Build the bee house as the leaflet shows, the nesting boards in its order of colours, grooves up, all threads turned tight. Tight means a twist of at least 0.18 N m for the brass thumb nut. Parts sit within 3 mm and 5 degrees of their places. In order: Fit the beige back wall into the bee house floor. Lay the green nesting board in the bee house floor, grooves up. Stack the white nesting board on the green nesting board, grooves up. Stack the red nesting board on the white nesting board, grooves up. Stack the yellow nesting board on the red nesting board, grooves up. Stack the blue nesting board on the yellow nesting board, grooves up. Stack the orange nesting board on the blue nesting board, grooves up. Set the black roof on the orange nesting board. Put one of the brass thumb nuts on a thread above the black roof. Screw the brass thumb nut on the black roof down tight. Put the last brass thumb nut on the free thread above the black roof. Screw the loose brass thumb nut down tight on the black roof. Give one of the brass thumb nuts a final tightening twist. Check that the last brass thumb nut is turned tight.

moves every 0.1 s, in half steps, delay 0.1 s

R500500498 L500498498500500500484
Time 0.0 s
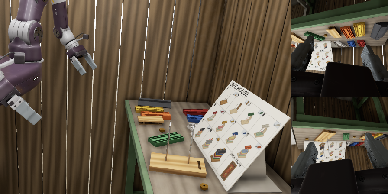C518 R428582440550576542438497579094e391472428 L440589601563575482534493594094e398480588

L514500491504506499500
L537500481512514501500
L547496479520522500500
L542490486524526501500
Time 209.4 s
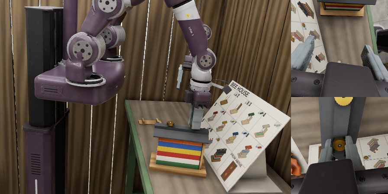C518 R551598478500600501486499599025e510485480 L553579521489589455403500525094e510482563

hold
R498500500500500500510
R498500500500500500509
hold
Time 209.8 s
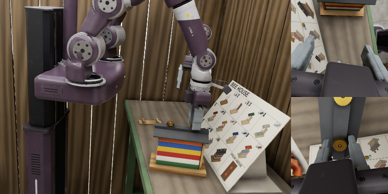C518 R551598478500600501486499599034e510485480 L553579521489589455403500525094e510482563

hold
R498496502500476500500
R498496502500434500500
R498498502500406498500
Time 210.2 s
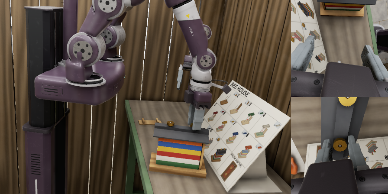C518 R551598478500600501472499596034e510485480 L553579521489589455403500525094e510482563

R498498502500400498500
R498498500500398500500
R498498500500398500500
R498498500500398498500
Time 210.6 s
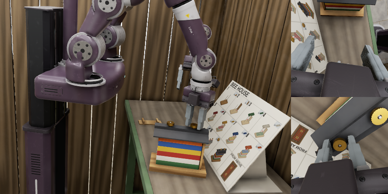C518 R551598478500600501413500549034e510485480 L553579521489589455403500525094e510482563

R498498502500398498500
R498498502500398500500
R498498502500398500500
R498500500500398498500
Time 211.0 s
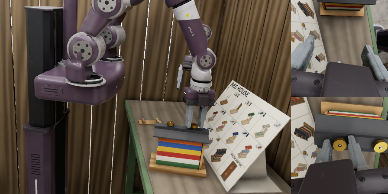C518 R551598478500600501404500473034e510485480 L553579521489589455403500525094e510482563

R498500500498398498500
R498498502498398500500
R498498502500398500500
R498498500500398500500
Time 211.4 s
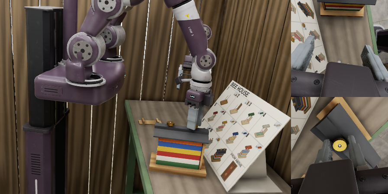C518 R551598478500600501451501413034e510485480 L553579521489589455403500525094e510482563

R498498500500398498500
R498498502500398498500
R498498502498398500500
R498498502498398500500
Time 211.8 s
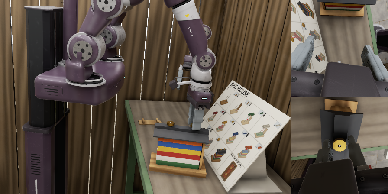C518 R551598478500600502517501401034e510485480 L553579521489589455403500525094e510482563

R498498500500398498500
R498498500500398498500
R498498500498398498500
R498496502498398500500
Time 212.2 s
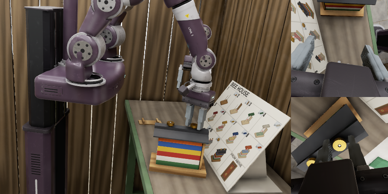C518 R551598478500600501587500450034e510485480 L553579521489589455403500525094e510482563

R498498502500398500500
R498498500500398498500
R498498500498398498500
R498498502498398498500
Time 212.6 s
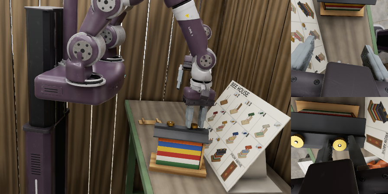C518 R551598478500600501597499526034e510485480 L553579521489589455403500525094e510482563

R498498502500398500500
R498498500500398500500
R498498500500398498500
R498498502500422498500
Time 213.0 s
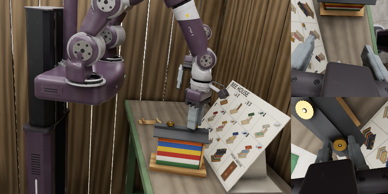C518 R551598478500600501558499582034e510485480 L553579521489589455403500525094e510482563

R498498502500464500500
R498498500500490500500
hold
hold
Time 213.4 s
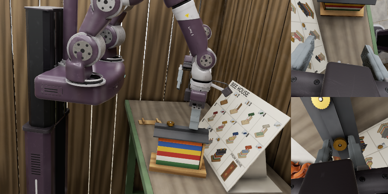C518 R551597478500600501525499597034e509485480 L553579521489589455403500525094e510482563

R498498502500502500467
hold
hold
hold
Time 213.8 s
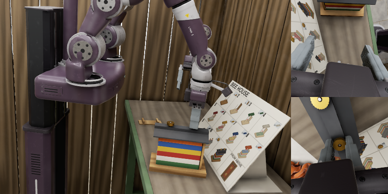C518 R551597478500600501525499597025e509485480 L553579521489589455403500525094e510482563

R498498500500526500500
R498498500500570500500
R498500500500598500500
R498500500500606500500
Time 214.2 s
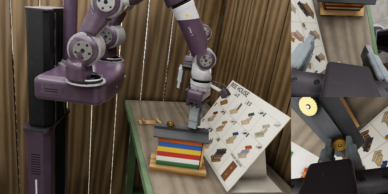C518 R551597478500600501557499582025e509485480 L553579521489589455403500525094e510482563

R498500502500610502500
R498500502500610502500
R498500502502608502500
R498500502502608500500
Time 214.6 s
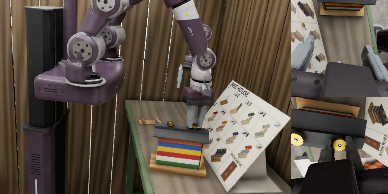C518 R551598478500600501599499513025e509485480 L553579521489589455403500525094e510482563

R498500500500610502500
R498500500500610502500
R498500502500608500500
R498500502502608500500
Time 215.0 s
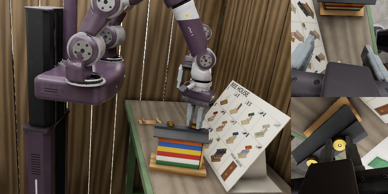C518 R551598478500600501582500443025e509485480 L553579521489589455403500525094e510482563

R498500500502610500500
R500500500502610502500
R500500500502610502500
R500500500500610500500
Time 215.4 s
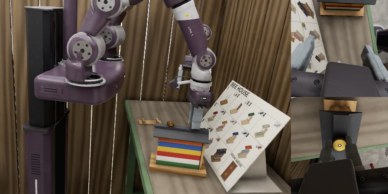C518 R551598478500600501503501400025e510485480 L553579521489589455403500525094e510482563

R500500500500608500500
R500500500500608500500
R498500500500610500500
R498500500500610500500
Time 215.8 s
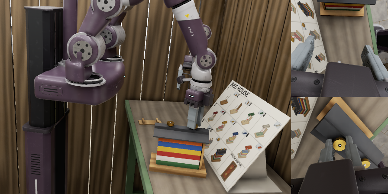C518 R551598478500600501435500424025e510485480 L553579521489589455403500525094e510482563

R498500500500608500500
R498500500500608500500
R498500500500610500500
R498500500502610500500
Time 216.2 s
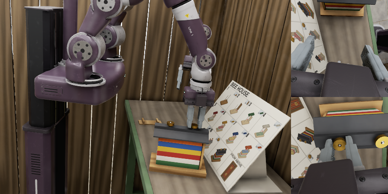C518 R551598478500600501400500508025e509485480 L553579521489589455403500525094e510482563

R498500500502608500500
R498500500500608502500
R498500500500610502500
R498500500500610502500
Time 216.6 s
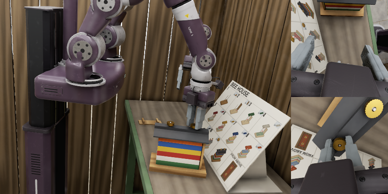C518 R551598478500600501439499579025e509485480 L553579521489589455403500525094e510482563

R498500500500584500500
R498500500500540500500
hold
hold
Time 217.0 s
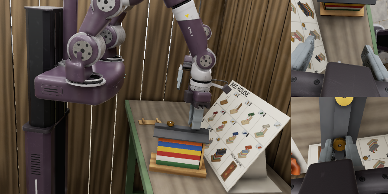C518 R551598478500600501483499599025e510485480 L553579521489589455403500525094e510482563

R498500500500498500510
R498500500500498500508
hold
hold
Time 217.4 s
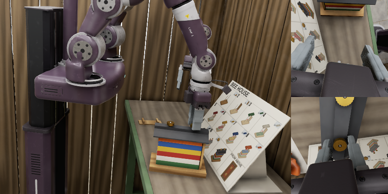C518 R551598478500600501483499599033e510485480 L553579521489589455403500525094e510482563

R498496502500492500500
R498496502500456500500
R498498502500416498500
R498500502500396498500
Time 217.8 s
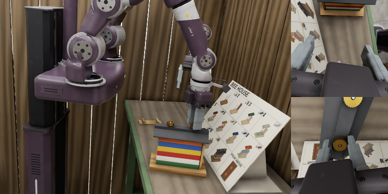C518 R551598478500600501461499592033e510485480 L553579521489589455403500525094e510482563

R498498500500392500500
R500498500500392500500
R500498500500394498500
R498498502500394498500
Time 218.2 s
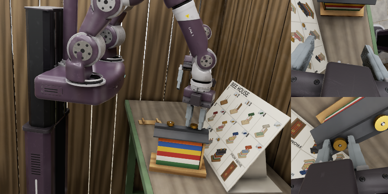C518 R551598478500600501406499534033e510485480 L553579521489589455403500525094e510482563

R498498502500394498500
R498498502498394498500
R498498500498394500500
R498498500500392500500
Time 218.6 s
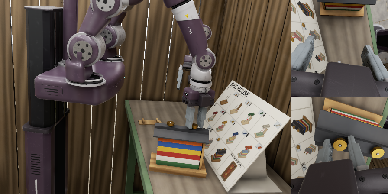C518 R551598478501600501411501455033e509485480 L553579521489589455403500525094e510482563

R498498500500392500500
R498498502500394500500
R498498502500394498500
R498498502500394498500
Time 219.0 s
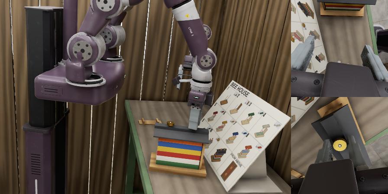C518 R551598478500600501473501404033e509485480 L553579521489589455403500525094e510482563

R498498500498394500500
R498498500498392500500
R498498502500392498500
R498498502500394498500
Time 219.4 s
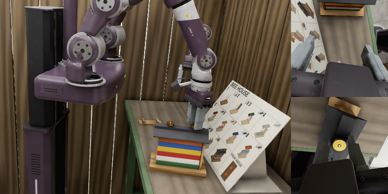C518 R551598478500600501552501414033e509485480 L553579521489589455403500525094e510482563

R498498500498394498500
R498498500498394498500
R498498502500394500500
R498498502500394500500
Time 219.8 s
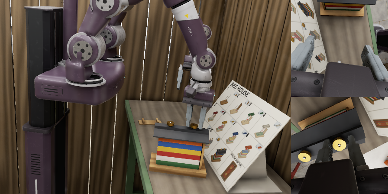C518 R551598478500600501598500479033e509485480 L553579521489589455403500525094e510482563

R498498500498394498500
R498498500498392498500
R498498502500392498500
R498498502500394500500
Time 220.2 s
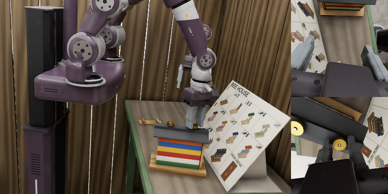C518 R551598478500600501587499549033e509485480 L553579521489589455403500525094e510482563

R498498500498402500500
R498498500500438498500
hold
R498498502500498500500
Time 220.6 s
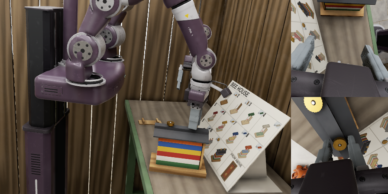C518 R551598478500600501537499593033e509485480 L553579521489589455403500525094e510482563

hold
hold
R498498500500500500467
hold
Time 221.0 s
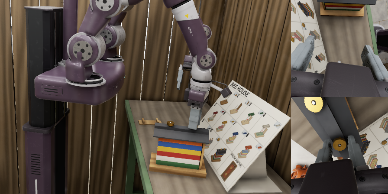C518 R551598478500600501537499593031e509485480 L553579521489589455403500525094e510482563

hold
hold
R500498502500508498500
R500498502500546500500
R500498500500586500500
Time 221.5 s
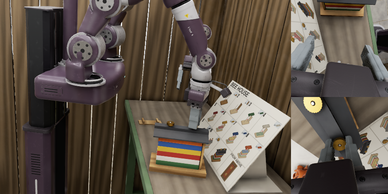C518 R551598478500600501544499590025e509485480 L553579521489589455403500525094e510482563

R500498500500604500500
R498498500500606500500
R498498500500606500500
R498498502500606500500
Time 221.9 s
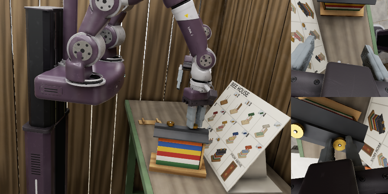C518 R551598478500600501594499533025e509485480 L553579521489589455403500525094e510482563

R498498502502606500500
R498498502502606502500
R498498502500606502500
R498500502500606502500
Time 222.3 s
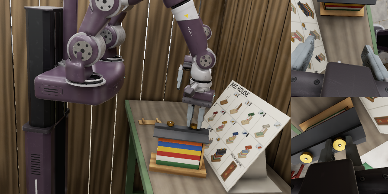C518 R551598478500600501589500454025e509485480 L553579521489589455403500525094e510482563

R498500502502606500500
R498500502502606500500
R498500500502608502500
R498500502502608502500
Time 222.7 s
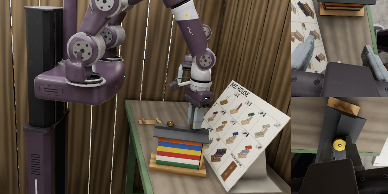C518 R551598478501600501528501404025e509485480 L553579521489589455403500525094e510482563

R498500502502606500500
R498500502500606500500
R498500502500606500500
R498500502502606500500
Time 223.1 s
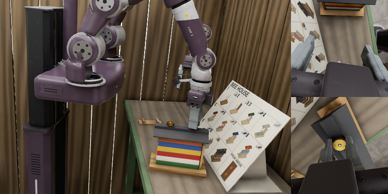C518 R551598478500600501449501414025e509485480 L553579521489589455403500525094e510482563

R498500502502606500500
R500500502502606500500
R500500502500606500500
R498500502500606500500
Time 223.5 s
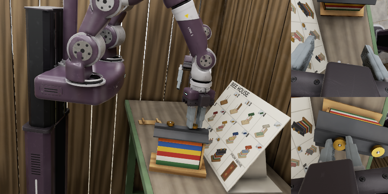C518 R551598478500600501402500478025e509485480 L553579521489589455403500525094e510482563

R498500502500606500500
R498500502502608500500
R498500502502606500500
R498500502500606502500
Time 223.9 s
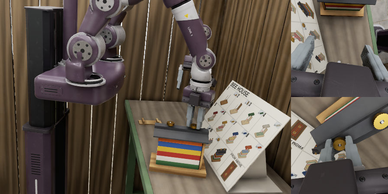C518 R551598478501600501417500556025e509485480 L553579521489589455403500525094e510482563

R498500502500606502500
R498500502502598500500
R498500502502562500500
hold
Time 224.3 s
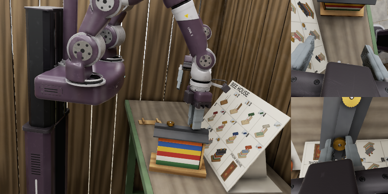C518 R551598478501600501477499597025e509485480 L553579521489589455403500525094e510482563

hold
R500500502500500500500
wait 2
R498500502500500500510
R498500502500500500509
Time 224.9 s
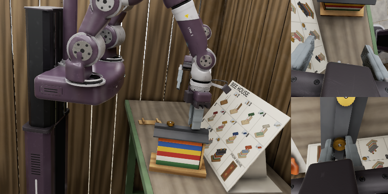C518 R551598478500600501481499598025e509485480 L553579521489589455403500525094e510482563

hold
hold
R498496500500492500500
R498496500500454500500
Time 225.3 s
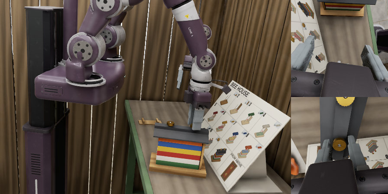C518 R551598478500600501480499598034e509485480 L553579521489589455403500525094e510482563

R500498500500414498500
R500500500500396498500
R498498502500394498500
R498498502500394500500
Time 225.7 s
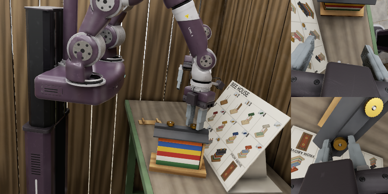C518 R551598478500600501433499574034e509485480 L553579521489589455403500525094e510482563

R498498502498392500500
R498498500498392498500
R498498500500394498500
R498498500500394500500
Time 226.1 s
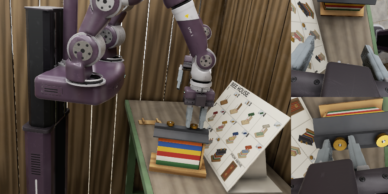C518 R551598478501600501400501491034e509485480 L553579521489589455403500525094e510482563

R498498502500394500500
R498498502500394500500
R498498500500392498500
R498498500500392498500
